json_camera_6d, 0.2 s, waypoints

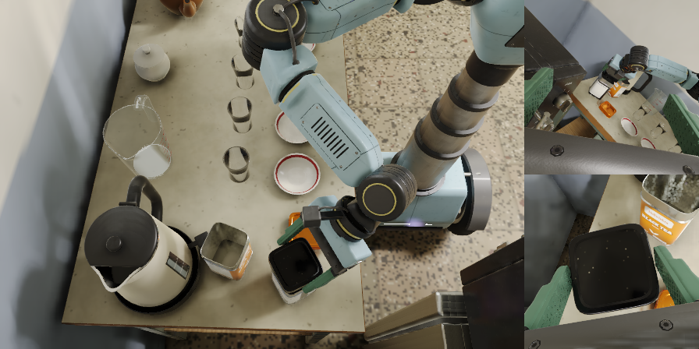R 61 150 686, -55 60 58, -45 -80 40, 81. L 601 -58 533, -89 44 -10, -44 -90 1, 110. Camera 1711, -4 -44 -90
{"right": {"position": [0.061, 0.150, 0.686], "rotation": [-0.701, 0.037, -0.713, -0.451, -0.797, 0.402], "gripper": 0.081}, "left": {"position": [0.601, -0.058, 0.533], "rotation": [0.083, -0.050, -0.995, -0.443, -0.897, 0.008], "gripper": 0.110}}

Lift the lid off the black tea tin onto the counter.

{"right": {"position": [0.049, 0.133, 0.693], "rotation": [-0.720, 0.000, -0.694, -0.395, -0.822, 0.411], "gripper": 0.071}, "left": {"position": [0.601, -0.058, 0.533], "rotation": [0.083, -0.050, -0.995, -0.443, -0.897, 0.008], "gripper": 0.110}}
